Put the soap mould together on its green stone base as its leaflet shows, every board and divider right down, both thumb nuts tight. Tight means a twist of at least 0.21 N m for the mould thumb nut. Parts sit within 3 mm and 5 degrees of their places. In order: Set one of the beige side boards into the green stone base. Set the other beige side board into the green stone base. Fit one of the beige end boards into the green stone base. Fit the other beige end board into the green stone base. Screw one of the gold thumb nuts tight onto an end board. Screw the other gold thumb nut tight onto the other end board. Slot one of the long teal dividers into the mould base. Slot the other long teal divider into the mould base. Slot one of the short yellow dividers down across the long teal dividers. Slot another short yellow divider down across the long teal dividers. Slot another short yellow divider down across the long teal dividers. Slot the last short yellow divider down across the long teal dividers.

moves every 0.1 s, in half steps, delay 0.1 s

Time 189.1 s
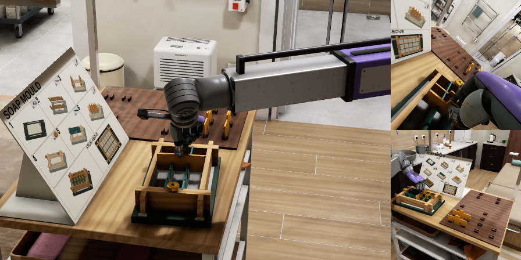C527 R493688592500600505509495600000t516542621i521557621m504557622r492531578l482532570e519638569

hold
hold
hold
R500506502502500502500
R500514502504500501500
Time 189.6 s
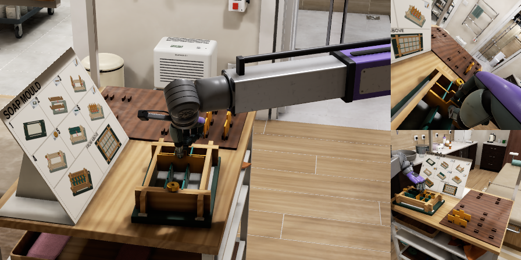C527 R493689592500600505509495599000t516542621i521557621m504557622r492531578l482532570e519639569

R502518502
R502516502
R502514502
R500512502
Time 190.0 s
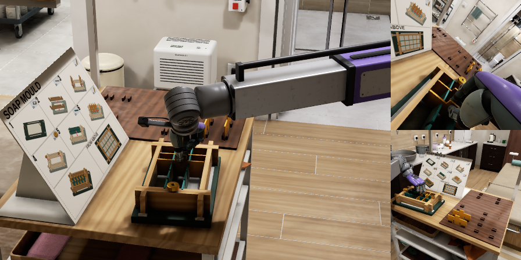C527 R493693592500600507509493599000t516542621i521557621m504557622r492531578l482532570e519643568

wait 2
Rt500505498i500497499m500498499
Rt500502500i500499500m500499500
R502500502t500499500i500501500m500501500
hold
R502498502i500501500m500501500
R502494502t500499500i500501500m500501500
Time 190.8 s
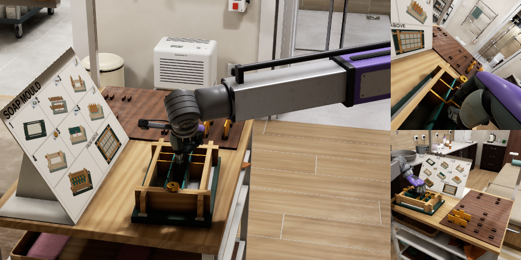C527 R493693592500600507509493599003t516541621i522559622m504559622r492531578l482532570e519643568

R502482502t500497500i500503500m500503500
R503468505500498500500t500497500m500503500
R511456524500488498500t500494500i501504500
R523452548498474498500t500493500i501504501m501502500
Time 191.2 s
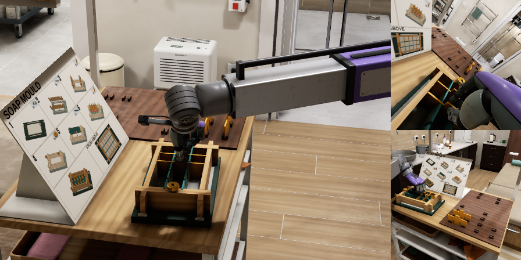C527 R494688594500600507504493600011t516536621i522563622m504562622r492531578l482532570e520639569

R538458584498454498500i501504501
R552472608498438498500t500496501i501502501m501502501
R559482622497428497500m501501501
R560490626497426497500i501499501
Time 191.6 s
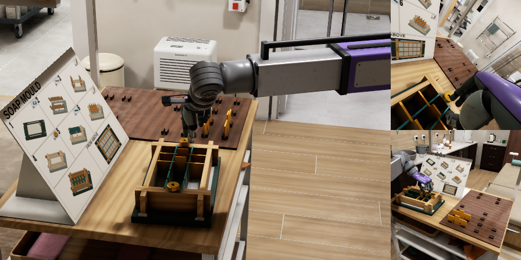C527 R502683611500600505470496595018t515531622i523566623m506564623r492531578l482532570e538634589

R560494626498426498500i501498500
R560498626498426498500
R560500626496426499500i500499500
R558504627496426501500
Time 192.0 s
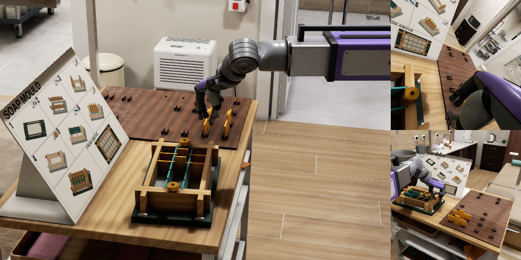C527 R512683635501600502429499570018t515531622i524564623m506564623r492531578l482532570e559632616

R557508625498428500500
R557514621498430500500
R548522602498440500500
R538528580498452502500
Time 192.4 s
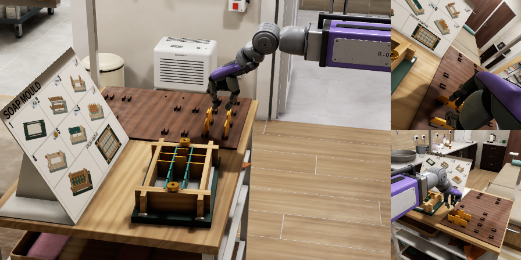C527 R523686659500600500404500529018t515531622i524564623m506564623r492531578l482532570e574634644

R523530548500470502500
R511530524
R504520507
hold
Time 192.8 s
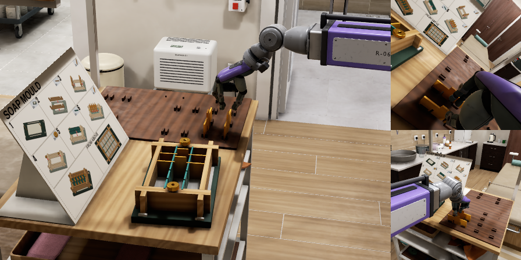C527 R525691663499600500402499520018t515531622i524564623m506564623r492531578l482532570e577639652

hold
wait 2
R502500500500498500500
R502506500
R500518498
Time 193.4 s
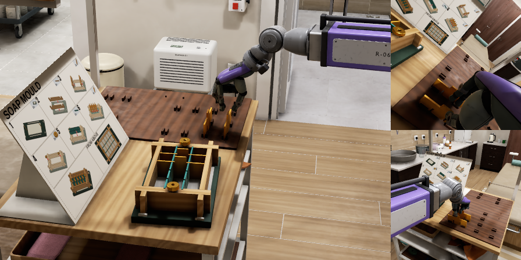C527 R525691663499600500402499519018t515531622i524564623m506564623r492531578l482532570e577639652

R500526498
R500528498
R502520500
hold
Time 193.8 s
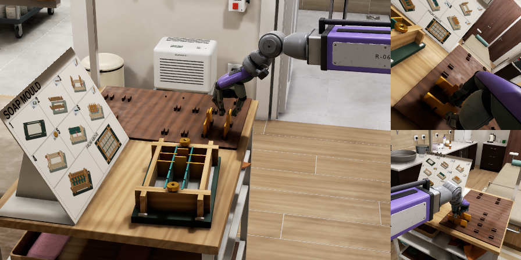C527 R525696663500600500402500519018t515531622i524564623m506564623r492531578l482532570e576643652

hold
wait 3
R500500500
R500500498
hold
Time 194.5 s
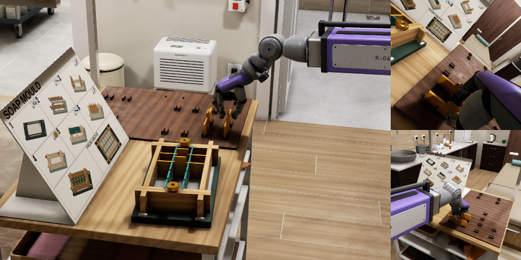C527 R525697663499600500402499519018t515531622i524564623m506564623r492531578l482532570e576644652

hold
hold
Rt500504500i499497499m499498500
Rt500506499i499496499m499497499
Rt500506499i499496499m499497499
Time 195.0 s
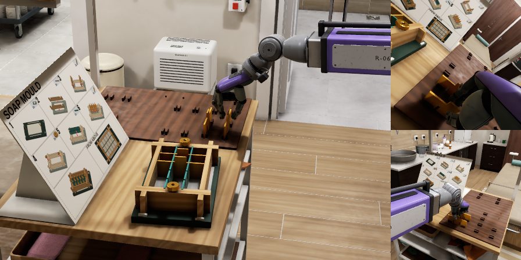C527 R525697663499600500402499519013t515534622i523561622m505562623r492531578l482532570e576644651

Rt500506499i499496499m499496499
Rt501505499i499496499
Rt501505499i499496499m499497499
Rt501505499i499496499m500497499
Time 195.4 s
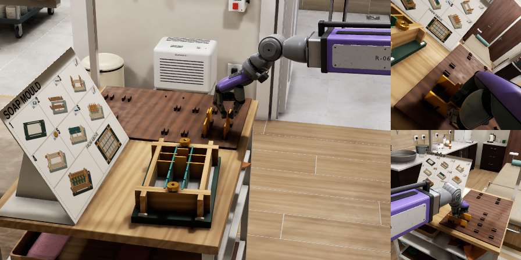C527 R525697663499600500402499519002t516540621i522557621m504558621r492531578l482532570e576644651

Rt501505499i499496499m500497499
Rt500505499m500497499
Rt500506498m500497499
Rt500507498
hold
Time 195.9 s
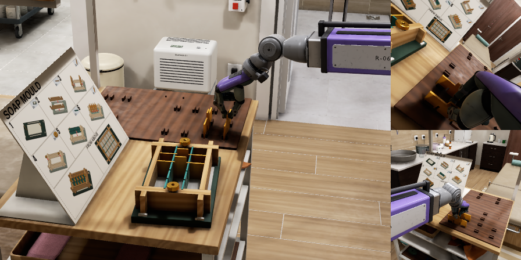C527 R525697663499600500402499519001t516541621i521557621m504557621r492531578l482532570e576644651

hold
R500484500
R500466500500502498500
R499438494500504498500
R494420481500510500500
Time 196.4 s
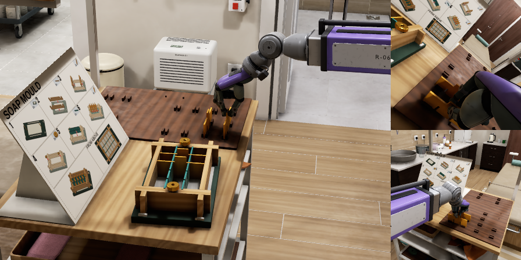C527 R525693663500600500402500520000t516541621i521557621m504557622r492531578l482532570e576639651

R479408451500526500500
R466414419500542500500
R455432393500554500500
R452452379500562500500
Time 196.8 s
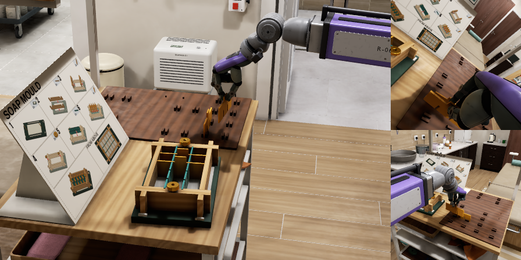C527 R521677652500600500408500538000t516541622i521557621m504557622r492531578l482532570e571626635

R448470372498568500500
R446480370498570500500
R443490369498570500500
R443496369498570500500
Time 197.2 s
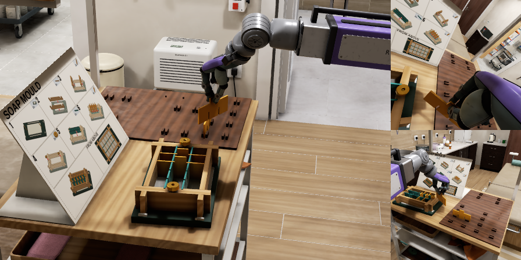C527 R510671625500600500437500577000t516541622i521557621m504557622r492531578l482532570e555623607

R446502370498570500500
R446504370498570500500
R446508370498570498500
R447512376498566498500
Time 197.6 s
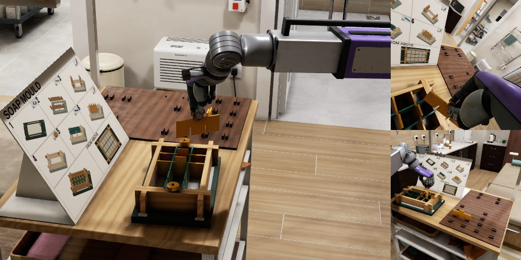C527 R500671603499600500472500596000t516541622i521557621m504557622r492531578l482532570e534623580

R455520395498556498500
R466526417498546500500
R479532451498528500500
R491530479498514498500
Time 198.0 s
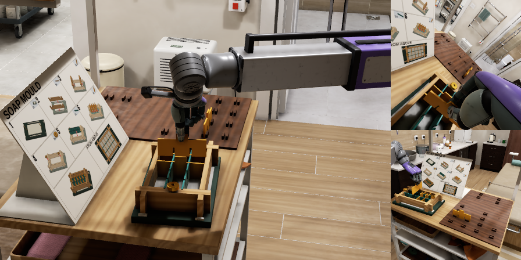C527 R492676582499600500509500600000t516541622i521557621m504557622r492531578l482532570e518627563

R500520498
hold
hold
hold
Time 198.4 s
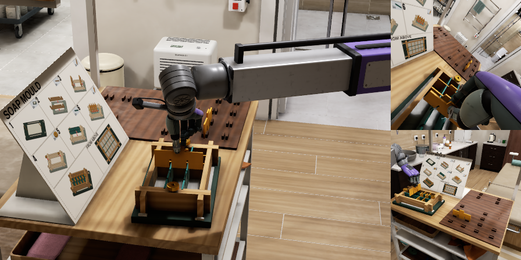C527 R492679582500600499510501599000t516541622i521557621m504557622r492531578l482532570e517629563

hold
hold
R501498506
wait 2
R502496502
